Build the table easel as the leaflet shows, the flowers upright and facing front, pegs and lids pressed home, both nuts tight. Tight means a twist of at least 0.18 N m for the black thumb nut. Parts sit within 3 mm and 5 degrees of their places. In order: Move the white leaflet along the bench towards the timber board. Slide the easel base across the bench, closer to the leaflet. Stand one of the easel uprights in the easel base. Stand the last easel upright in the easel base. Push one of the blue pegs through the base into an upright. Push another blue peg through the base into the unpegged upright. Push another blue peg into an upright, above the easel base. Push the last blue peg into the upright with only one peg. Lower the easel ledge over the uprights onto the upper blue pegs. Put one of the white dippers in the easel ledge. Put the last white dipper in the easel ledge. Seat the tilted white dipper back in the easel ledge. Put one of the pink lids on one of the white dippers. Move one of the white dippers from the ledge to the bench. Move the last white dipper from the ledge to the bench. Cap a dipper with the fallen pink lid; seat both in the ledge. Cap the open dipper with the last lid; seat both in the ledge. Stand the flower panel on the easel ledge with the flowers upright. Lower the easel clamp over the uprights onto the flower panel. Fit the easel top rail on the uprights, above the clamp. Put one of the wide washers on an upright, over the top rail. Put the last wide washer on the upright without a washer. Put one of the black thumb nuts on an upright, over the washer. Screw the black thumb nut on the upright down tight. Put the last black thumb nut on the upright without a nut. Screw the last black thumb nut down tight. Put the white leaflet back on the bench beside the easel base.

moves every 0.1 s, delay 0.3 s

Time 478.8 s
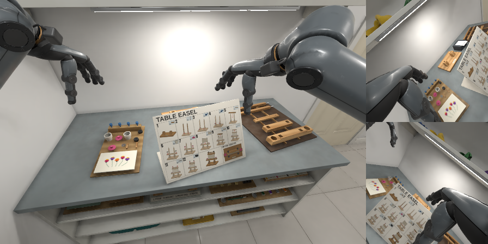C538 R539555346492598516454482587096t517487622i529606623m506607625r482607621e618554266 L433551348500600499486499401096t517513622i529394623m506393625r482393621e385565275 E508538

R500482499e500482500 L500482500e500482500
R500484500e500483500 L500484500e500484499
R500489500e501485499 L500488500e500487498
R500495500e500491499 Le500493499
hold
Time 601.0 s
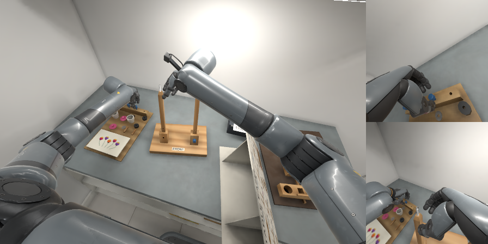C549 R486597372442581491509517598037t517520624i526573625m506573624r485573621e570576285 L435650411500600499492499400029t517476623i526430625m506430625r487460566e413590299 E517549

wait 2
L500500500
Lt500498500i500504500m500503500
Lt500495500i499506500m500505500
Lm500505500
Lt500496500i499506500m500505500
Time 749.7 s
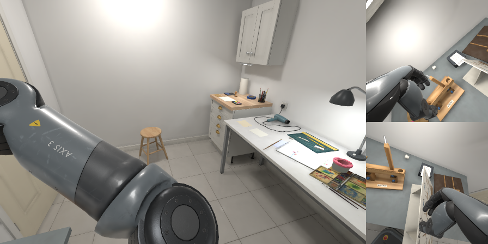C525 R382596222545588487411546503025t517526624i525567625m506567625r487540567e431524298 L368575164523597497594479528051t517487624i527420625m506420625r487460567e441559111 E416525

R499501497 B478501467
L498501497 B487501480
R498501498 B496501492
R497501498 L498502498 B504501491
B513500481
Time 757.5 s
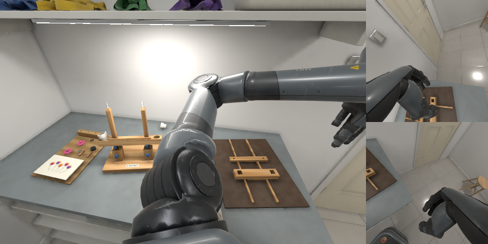C536 R615591258453588500586546521025t517526624i525567625m506567625r487540567e585519169 L608574325478597485419474448050t517486624i527420625m506420625r487460567e519549350 E580536

L472522550494497503500
L471521549497498504500
L468520549500498505500
R500500500 L464518547503497506500
L461516544505496506500
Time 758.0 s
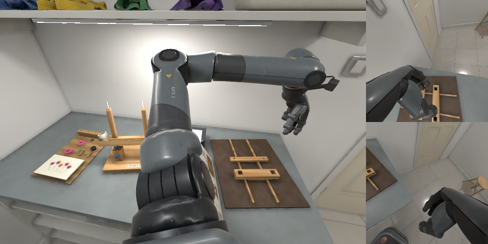C536 R615591258453588500586546521025t517526624i525567625m506567625r487540567e585519168 L592586352477591465422461451050t517486624i527420625m506420625r487460567e494533349 E580536

L458513541507496506500
L455511539508496507500
L454509536508496506500
L452508534508495506500
L450506532509494505500
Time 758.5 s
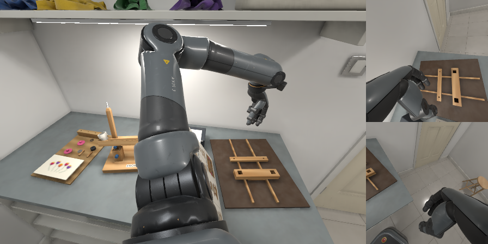C536 R615591258453588500586546521025t517526624i525567625m506567625r487540567e585519168 L571595377469590470430457443050t517486624i527420625m506420625r487460567e489520342 E580536

L449505531509493505500
L449505530509493504500
L448506530509492504500
L448505528509491503500
L448505528510490503500
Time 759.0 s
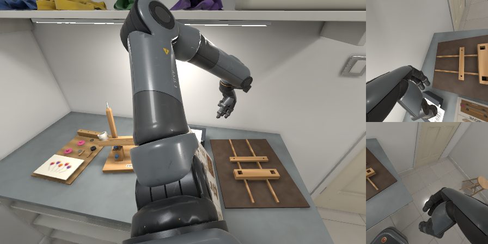C536 R615591258453588500586546521025t517526624i525567625m506567625r487540567e585519168 L544599396463591480441461429050t517486624i527420625m506420625r487460567e486510334 E580536

L447504528510489502500
L448503527510488501500
L448503528510487501500
L448504528510487500500
L448504528510486499500e512503506
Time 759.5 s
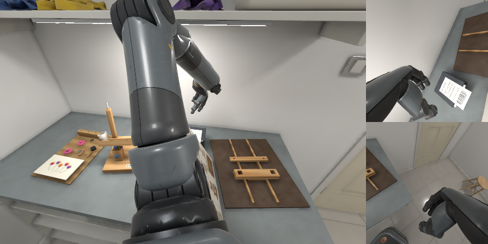C536 R615591258453588500586546521025t517526624i525567625m506567625r487540567e585519168 L515602412462592489458473414050t517486624i527420625m506420625r487460567e485505329 E580536

L450505527510485499500
L456505525509485499500
L462505522508487499500
L473504516506491499500
L484503509504495499500
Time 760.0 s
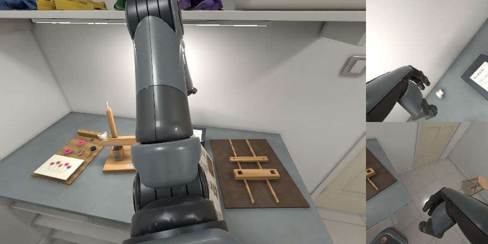C536 R615591258453589500586545521025t517526624i525567625m506567625r487540567e585519168 L487605427465594496483490402050t517486624i527420625m506420625r487460567e490506331 E580536

L493500504
L498499501501499500500
hold
hold
L499503501
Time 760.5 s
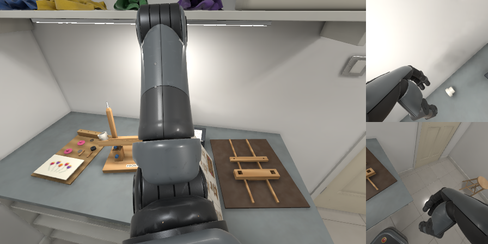C536 R615591258453589500586546521025t517526624i525567625m506567625r487540567e585519168 L476606434467594499495498400050t517486624i527420625m506420625r487460567e492510335 E580536

L497507503
L495514507
L494520511501500500500
L493525513
L491527514501500500500
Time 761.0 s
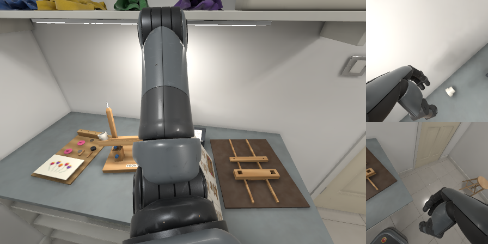C536 R615591258453588500586546521025t517526624i525567625m506567625r487540567e585519168 L475609435467594499496498400050t517486624i527420625m506420625r487460567e492511336 E580536

L491528515
L491527514501500500500
L493523512
L495522510501500500500
L496520508
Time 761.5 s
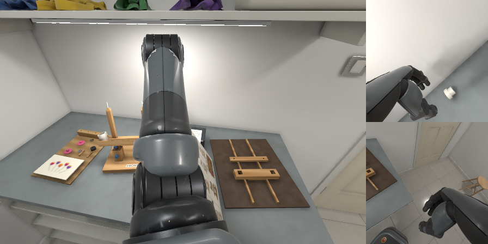C536 R615591258453589500586546521025t517526624i525567625m506567625r487540567e585519168 L471623442467594500496499400050t517486624i527420625m506420625r487460567e490523343 E580536

L496519507
L496519507
L497519507
L497517506
L498515505
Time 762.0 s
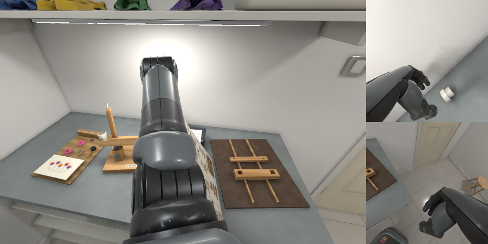C536 R615591258453588500586546521025t517526624i525567625m506567625r487540567e585519168 L468635447467594501496499400050t517486624i527420625m506420625r487460567e486535348 E580536

L499510504
L499505503
L499502501
hold
hold
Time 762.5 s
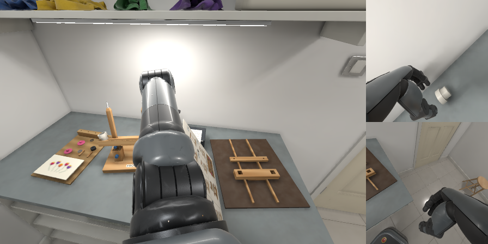C536 R615591258453588500586546521025t517526624i525567625m506567625r487540567e585519168 L467643449467594501496500400050t517486624i527420625m506420625r487460567e484545350 E580536

hold
hold
L500499500
hold
L500499500
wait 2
L500502500
L500505500
L501510499
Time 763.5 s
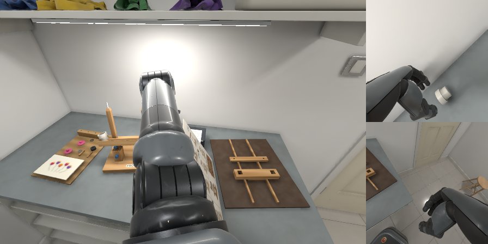C536 R615591258453588500586546521025t517526624i525567625m506567625r487540567e585519168 L467643449467594501496500400050t517486624i527420625m506420625r487460567e484546350 E580536

L502514499
L502517500
L501518500
L500516500
L500512501
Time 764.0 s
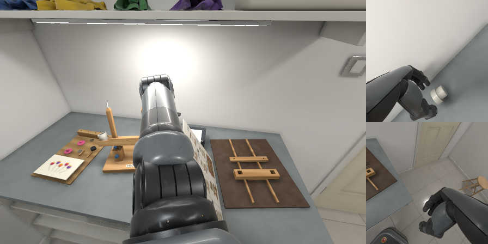C536 R615591258453588500586546521025t517526624i525567625m506567625r487540567e585519168 L467648449467594501496500400050t517486624i527420625m506420625r487460567e483549351 E580536

L501508500
L501505500500499500500
hold
hold
L499500499
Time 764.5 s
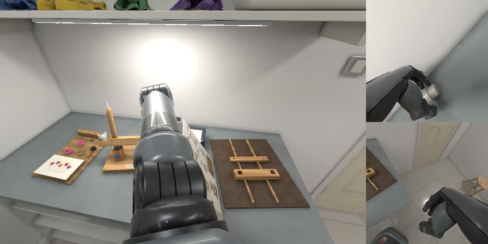C536 R615591258453589500586546521025t517526624i525567625m506567625r487540567e585519168 L468655449467594501496500400050t517486624i527420625m506420625r487460567e482556351 E580536

hold
hold
Lt500497500i500503500m500503500
Lt500495500i500505500m500505500
Li500505500m500505500
Lt500496500i499505500m500505500
